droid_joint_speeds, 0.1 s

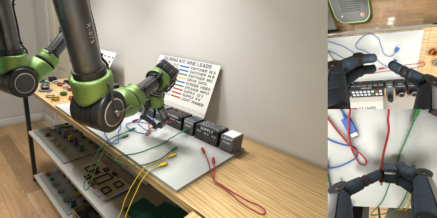R joints -18 9 95 31 -99 91, 507 -49 68, 16 -12 -98, 34 -92 17, 0, tips 0 -9 126, 12 8 131, -12 8 130. L joints 16 -3 138 -38 -109 -137, 371 370 230, 0 0 -100, 18 98 0, 20, tips 0 19 130, 12 -18 131, -12 -18 131. Torso joints 727. Base. Camera -97 -672 447, 68 66 -33, 71 -70 7

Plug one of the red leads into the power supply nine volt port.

[0.07, -0.02, 0.00, -0.21, -0.32, -1.17, 1.00, 0.000, 0.000, 0.000, 0.000, 0.000, 0.000, 0.000, 0.000, 0.000, 0.00, 0.00, 0.00, 0.00, 0.00, 0.00, 0.84, 0.000, 0.000, 0.000, 0.000, 0.000, 0.000, 0.000, 0.000, 0.000, 0.000, 0.000, 0.000, 0.00]
